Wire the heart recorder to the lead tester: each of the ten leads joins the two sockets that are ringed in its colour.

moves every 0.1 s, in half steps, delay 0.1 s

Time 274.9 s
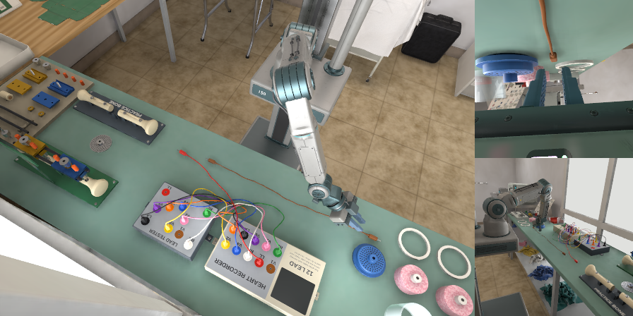C558 R618727326573555460548500588021e541624388

hold
R500500500
R509502494500498500500
R524506487
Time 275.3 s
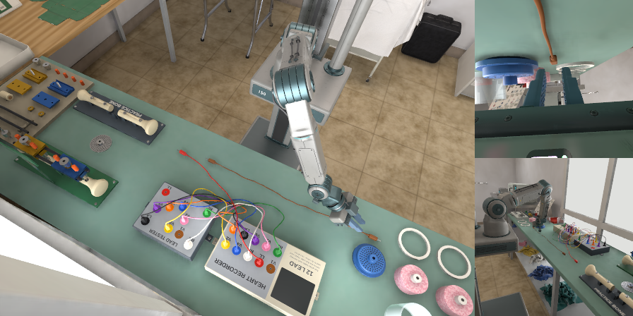C558 R619728325573554459549500587021e542625387

R537510482500496500500
R540510479500496500500
R534514480
R528522486500498500500
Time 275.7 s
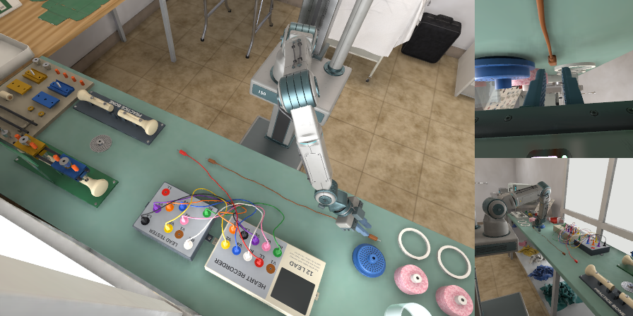C558 R625730322574554461547500589021e546628386

R522526489
R517524492
R509514494
R503506497
